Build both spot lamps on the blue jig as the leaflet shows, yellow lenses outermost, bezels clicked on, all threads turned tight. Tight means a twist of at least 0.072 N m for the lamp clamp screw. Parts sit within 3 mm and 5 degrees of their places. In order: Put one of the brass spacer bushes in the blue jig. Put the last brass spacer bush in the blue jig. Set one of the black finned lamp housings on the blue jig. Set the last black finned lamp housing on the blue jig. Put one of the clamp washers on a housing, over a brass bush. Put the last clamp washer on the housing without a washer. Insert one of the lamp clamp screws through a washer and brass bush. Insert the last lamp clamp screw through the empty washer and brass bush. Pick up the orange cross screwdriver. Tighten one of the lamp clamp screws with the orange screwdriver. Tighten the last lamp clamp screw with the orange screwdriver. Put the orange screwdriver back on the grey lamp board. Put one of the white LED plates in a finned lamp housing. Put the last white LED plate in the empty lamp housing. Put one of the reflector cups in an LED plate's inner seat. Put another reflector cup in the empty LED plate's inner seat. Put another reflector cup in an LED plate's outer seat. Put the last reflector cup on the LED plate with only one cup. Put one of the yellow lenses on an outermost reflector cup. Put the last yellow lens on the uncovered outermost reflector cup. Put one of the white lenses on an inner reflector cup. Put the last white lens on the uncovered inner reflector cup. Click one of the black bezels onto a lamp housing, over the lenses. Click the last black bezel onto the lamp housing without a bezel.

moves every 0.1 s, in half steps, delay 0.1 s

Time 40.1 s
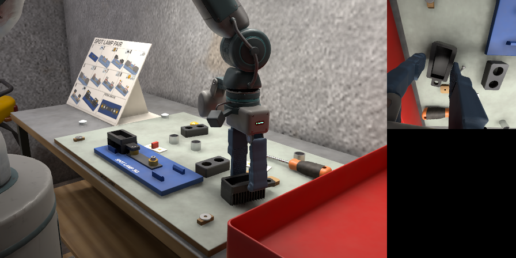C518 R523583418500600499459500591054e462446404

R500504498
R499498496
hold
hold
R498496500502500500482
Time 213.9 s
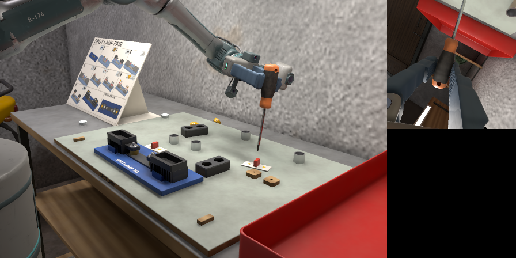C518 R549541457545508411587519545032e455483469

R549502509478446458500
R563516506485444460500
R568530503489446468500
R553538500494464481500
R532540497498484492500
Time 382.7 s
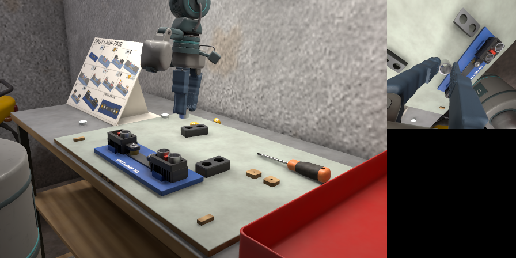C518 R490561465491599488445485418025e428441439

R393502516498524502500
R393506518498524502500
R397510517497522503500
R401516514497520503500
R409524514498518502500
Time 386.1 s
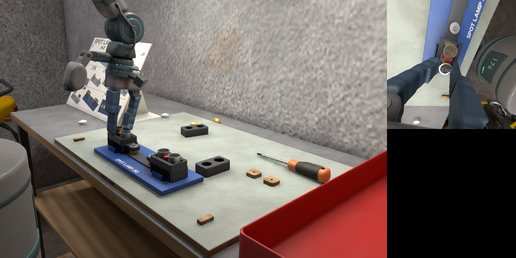C518 R449575471486598487424481438025e414435443

hold
R498498498
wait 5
R500498500500500500510
R498498500500500500507
R498498498
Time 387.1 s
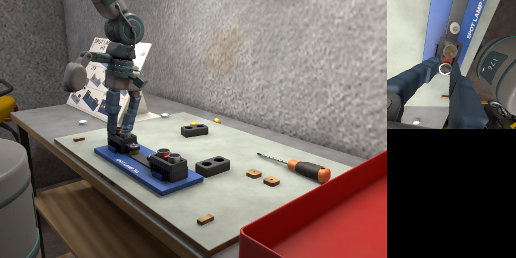C518 R449575471486598487424481438025e414435443

hold
hold
R498496498
hold
hold
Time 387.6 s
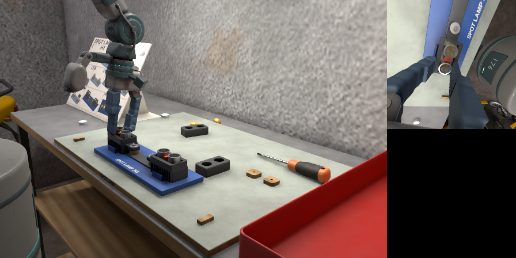C518 R449575471486598487424481438033e414435443

R497496497
hold
hold
R498488500
R501478504
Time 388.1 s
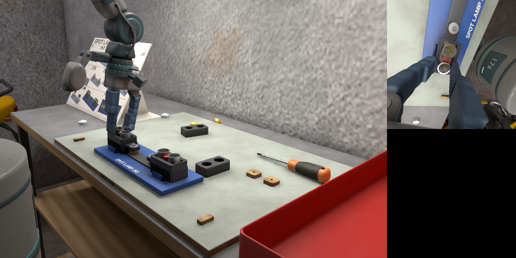C518 R449574471486598487424481438032e413435443

R511466514
R525462529
R544470550
R558480567
R567488577502500500500
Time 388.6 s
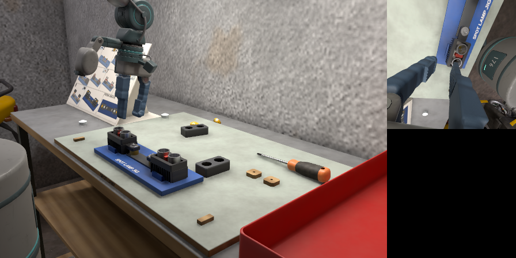C518 R456567479486598487424481438032e413435444

R567494579
R567500577
R567506577
R567510577
R567514577
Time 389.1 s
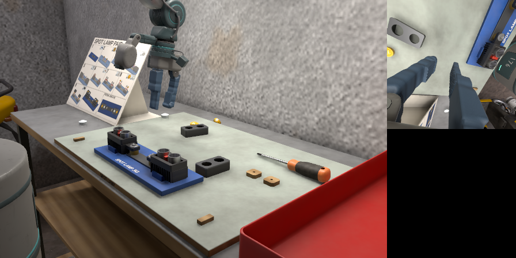C518 R475567501485598487424481438032e425446457

R566518575503500497500
R564524576
R561532572
R556540565
R541540546
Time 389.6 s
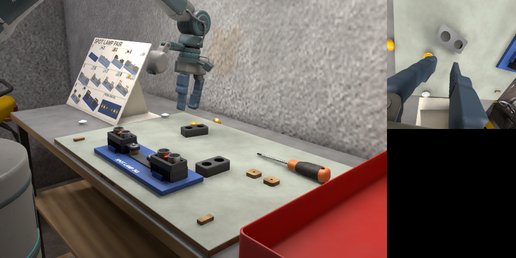C518 R493574522486598488424481437032e438465471

R525538527
R511526512
R503516503
R500506500
hold
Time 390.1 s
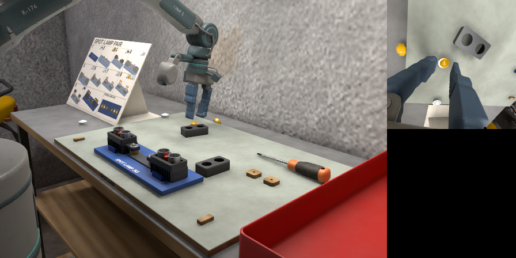C518 R498582528486598489424482437032e444477476

hold
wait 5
R497506497
R498516498
R498520498
R500520498
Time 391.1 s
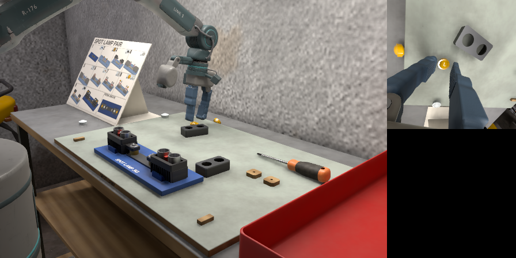C518 R498584528487598489424482437032e444477477

R500514498
R498508498
R498502498
R498500498
R500498498500500500489
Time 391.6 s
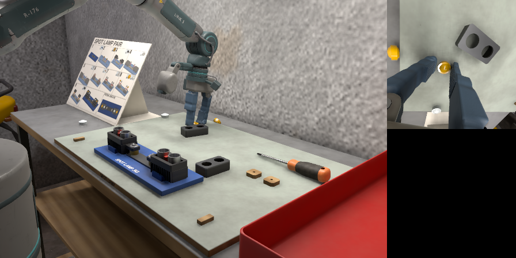C518 R498588528487598489424482437032e445479477

hold
hold
hold
hold
R498498498502500500496
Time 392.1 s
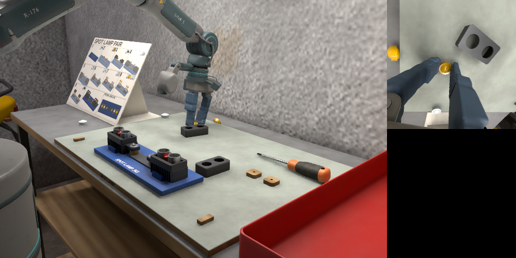C518 R498588528487598489424482437025e445479477

hold
R498498498500500500500
hold
R498496500
R498488498
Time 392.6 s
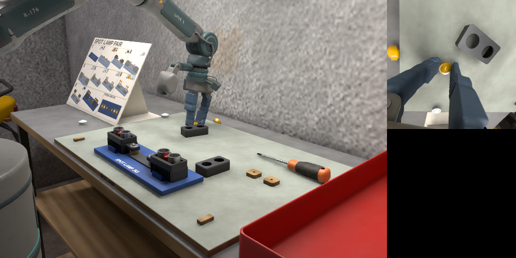C518 R498588528487598489424483437025e445479477

R497474497
R491458486
R480446476
R462440457
R448442440
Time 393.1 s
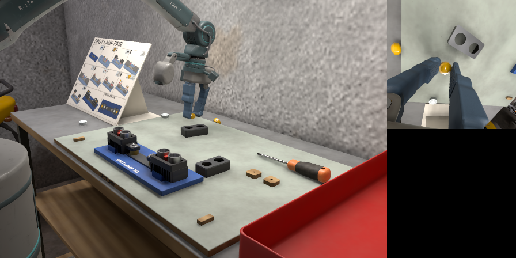C518 R495579524487599489424483437025e442472474

R439450428
R434458425
R433466421498500500500
R431472419
R431476419
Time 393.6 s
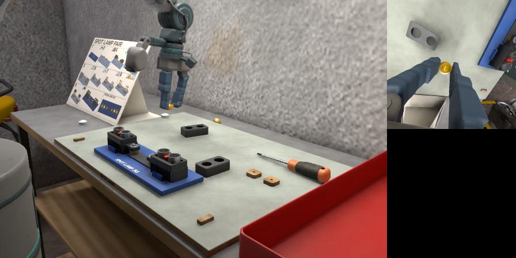C518 R476567502488599490424484437025e426447458

R431480419
R430488417496500501500
R429492420
R431500421
R434506425
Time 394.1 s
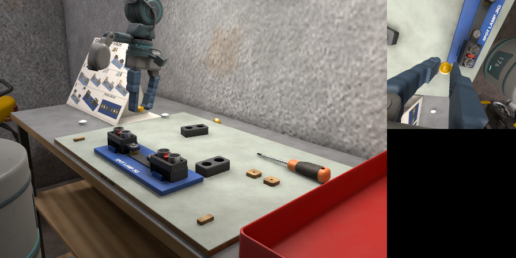C518 R459564483488599489424483437025e415437446

R448516440
R465522461
R483520481
R494514493
hold
